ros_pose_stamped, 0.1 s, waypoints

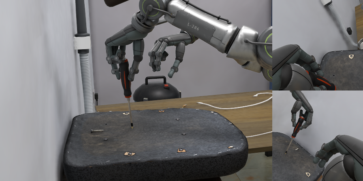R 829 -82 374, 27 41 -87, 70 54 47, 44, tips 18 24 148, 28 86 149, 8 86 149, -12 48 79, -26 47 71. L 915 173 412, 10 -1 -99, -81 58 -9, 19, tips 19 -37 148, 28 -73 149, 7 -76 150, -12 -48 75, -25 -46 68. Camera 677 1450 672, 16 -96 -23, -99 -15 -4
right_pose: {position: {x: 0.8288, y: -0.0818, z: 0.3740}, orientation: {x: 0.411, y: 0.876, z: 0.251, w: 0.035}}
right_gripper: {position: 0.0442}
right_thumb: {thumb_x: 0.0180, thumb_y: 0.0245, thumb_z: 0.1478}
right_index: {index_x: 0.0283, index_y: 0.0865, index_z: 0.1487}
right_middle: {middle_x: 0.0076, middle_y: 0.0864, middle_z: 0.1491}
right_ring: {ring_x: -0.0116, ring_y: 0.0481, ring_z: 0.0786}
right_little: {little_x: -0.0256, little_y: 0.0466, little_z: 0.0711}
left_pose: {position: {x: 0.9146, y: 0.1733, z: 0.4122}, orientation: {x: -0.460, y: 0.887, z: -0.029, w: 0.043}}
left_gripper: {position: 0.0193}
left_thumb: {thumb_x: 0.0186, thumb_y: -0.0373, thumb_z: 0.1476}
left_index: {index_x: 0.0280, index_y: -0.0732, index_z: 0.1486}
left_middle: {middle_x: 0.0071, middle_y: -0.0756, middle_z: 0.1496}
left_ring: {ring_x: -0.0117, ring_y: -0.0477, ring_z: 0.0755}
left_little: {little_x: -0.0251, little_y: -0.0462, little_z: 0.0684}

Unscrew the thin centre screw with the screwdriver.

right_pose: {position: {x: 0.8287, y: -0.0819, z: 0.3732}, orientation: {x: 0.411, y: 0.875, z: 0.253, w: 0.031}}
right_gripper: {position: 0.0443}
right_thumb: {thumb_x: 0.0179, thumb_y: 0.0243, thumb_z: 0.1478}
right_middle: {middle_x: 0.0076, middle_y: 0.0871, middle_z: 0.1484}
right_ring: {ring_x: -0.0116, ring_y: 0.0482, ring_z: 0.0778}
right_little: {little_x: -0.0254, little_y: 0.0466, little_z: 0.0712}
left_pose: {position: {x: 0.9146, y: 0.1735, z: 0.4102}, orientation: {x: -0.475, y: 0.878, z: -0.027, w: 0.043}}
left_gripper: {position: 0.0043}
left_thumb: {thumb_x: 0.0196, thumb_y: -0.0583, thumb_z: 0.1406}
left_index: {index_x: 0.0260, index_y: -0.0632, index_z: 0.1456}
left_middle: {middle_x: 0.0067, middle_y: -0.0617, middle_z: 0.1434}
left_ring: {ring_x: -0.0117, ring_y: -0.0478, ring_z: 0.0729}
left_little: {little_x: -0.0241, little_y: -0.0472, little_z: 0.0654}
